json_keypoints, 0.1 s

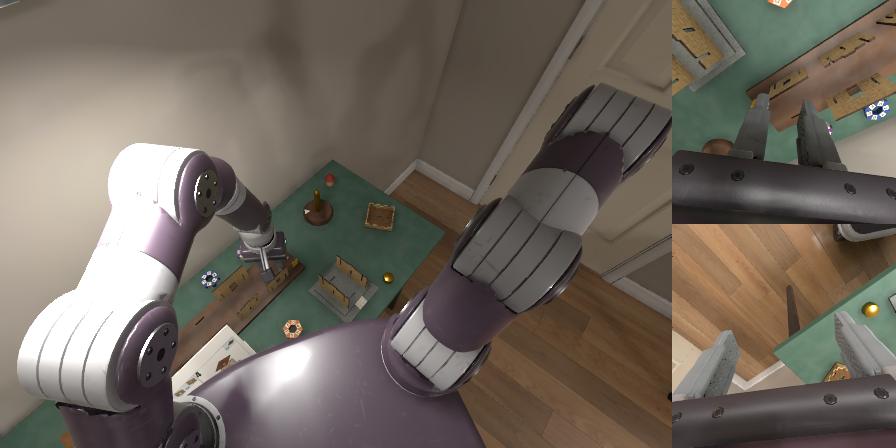R 226 -507 1050, 0 0 -100, 0 100 0, 94. L 392 8 1010, 1 -1 -100, 25 97 -1, 30. Base. Camera 7 -26 1751, 51 -18 -84, -34 -94 0
{"right": {"points": [226.1, -507.4, 1170.0, 225.9, -564.0, 1049.9, 225.9, -450.1, 1050.2]}, "left": {"points": [391.0, 9.5, 1130.2, 398.0, 32.2, 1010.0, 385.8, -16.0, 1010.4]}, "base": [0.0, 0.0, 0.000]}

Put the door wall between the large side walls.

{"right": {"points": [225.9, -507.2, 1170.1, 225.8, -564.1, 1050.0, 225.8, -450.1, 1050.2]}, "left": {"points": [407.7, 45.4, 1134.2, 418.5, 67.8, 1014.2, 398.8, 22.2, 1014.2]}, "base": [0.1, 0.0, 0.000]}
